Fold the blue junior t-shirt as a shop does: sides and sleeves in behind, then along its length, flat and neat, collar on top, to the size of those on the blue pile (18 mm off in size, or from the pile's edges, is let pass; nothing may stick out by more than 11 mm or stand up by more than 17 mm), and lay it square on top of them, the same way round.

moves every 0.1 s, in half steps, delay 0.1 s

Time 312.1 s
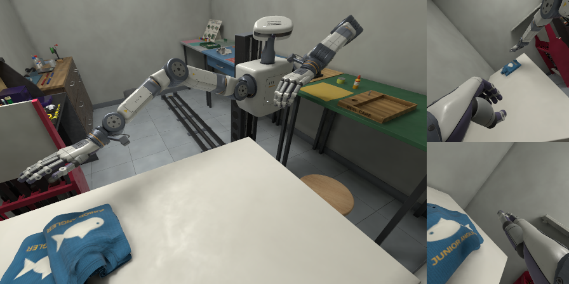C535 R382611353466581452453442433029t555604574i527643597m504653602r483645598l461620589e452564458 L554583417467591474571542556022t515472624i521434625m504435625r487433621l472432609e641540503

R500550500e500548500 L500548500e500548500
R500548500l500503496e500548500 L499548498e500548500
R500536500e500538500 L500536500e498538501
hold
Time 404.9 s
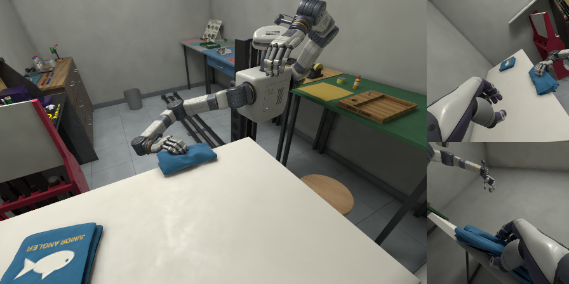C535 R458636417583543464539410483031t515523624i521568625m504570625r488568622l473570609e439631508 L544556422482597482573525563022t515472624i521434625m504435625r487433621l472432609e618541507

R498500501i499487496m500492498r500496500l500496500
Ri499487496m500493498r500496499l500496500
Rt503519492i500485495m500492498r500495499l500496500
Rt502518493i500485496r500495499l500497500
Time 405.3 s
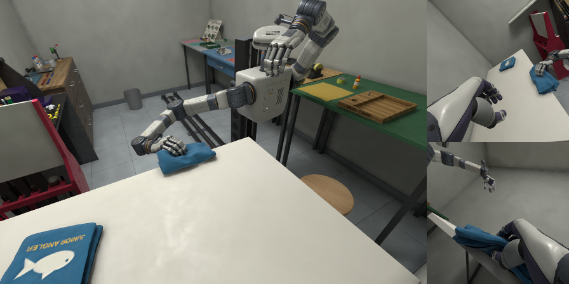C535 R458636417583543464539410483013t515536622i520563624m504564624r488564622l473564609e439631508 L544556422482597482573525563022t515472624i521434625m504435625r487433621l472432609e618541507

R499502498t503520492i500484495m500492498r500495500l500497500
Rt503521492i499483495m501491498r500495499
R499502498t503522491i499483494m501491497r500495499l500498500
R499502498t503523491i499482494m501491497r500495499l500498500
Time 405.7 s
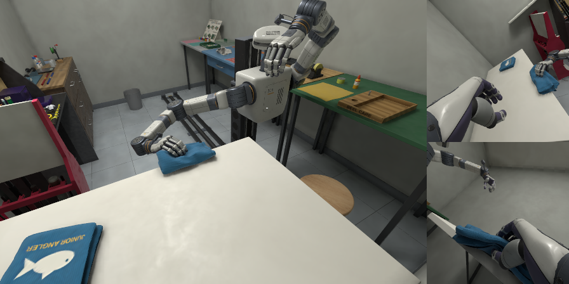C535 R458636417583543464539410483012t516536622i521562625m504562625r487561623l472560609e439631508 L544556422482597482573525563022t515472624i521434625m504435625r487433621l472432609e618541507

Rt503524490m500490496r500495499l500497500
hold
Ri499481494r501495499
Ri499481493r501495499
Rt503525489r501493497l500499500
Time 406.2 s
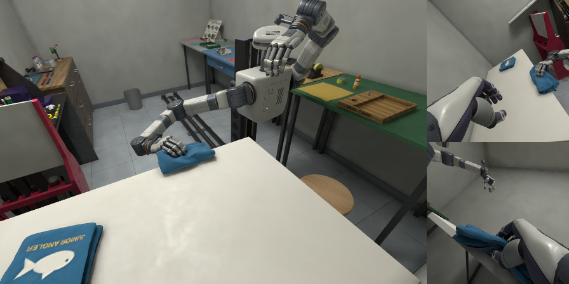C535 R457636417583543464539410483011t516535623i521562626m504561625r487559623l472557609e439631508 L544556422482597482573525563022t515472624i521434625m504435625r487433621l472432609e618541507

Rt503526489m501490496r501493497
Ri499481493l500499500
hold
Rl500499500
Rt503527489i500480493
hold
Rm500490496l500499500
Rt503528488m500489496
Rl500499500
Ri500479492l500499500
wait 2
Rl500499500
hold
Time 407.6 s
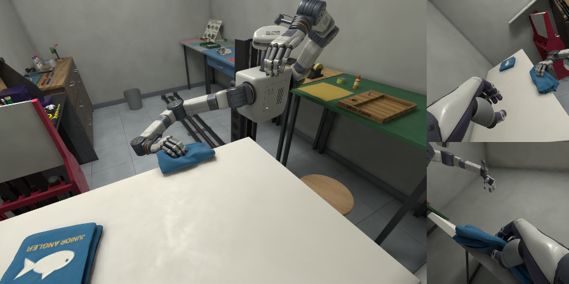C535 R457636417583543464539410483011t516534623i523561626m504560626r487557622l472554610e439631508 L544556422482597482573525563022t515472624i521434625m504435625r487433621l472432609e618541507

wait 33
R500496500499502498500
R501488497498502497500
R501482497497504495500
R503478496497504495500
R503476496497506495500
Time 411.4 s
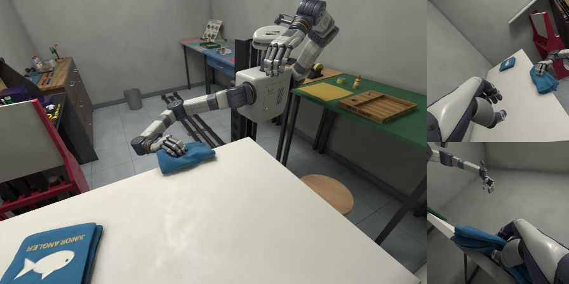C535 R458634416583541462538409484011t517534623i523561626m504560626r488557622l472554610e439631508 L544556422482597482573525563022t515472624i521434625m504435625r487433621l472432609e618541507

R503474496497506495500t502529488e502506508
R502472495497506495500e504510507
R502472495496506493500e503508505
R504470491496506493500m501488495l501499500e502502503
